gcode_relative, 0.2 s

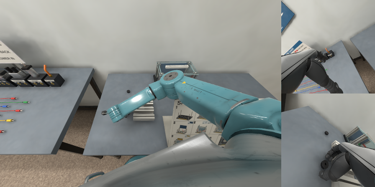R 436 -43 802, 0 0 -100, 77 -64 0, 44, tips 15 17 124, 24 76 125, 6 76 126. L 423 377 1212, 0 0 -100, -100 0 0, 96, tips 15 12 123, 21 -106 124, 4 -106 125. Base. Head -20 52. Camera 127 -25 1391, 58 -21 -79, -34 -94 0

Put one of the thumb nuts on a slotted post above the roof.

T1 G91 G1 X-0.3 Y-0.2 Z-1.7
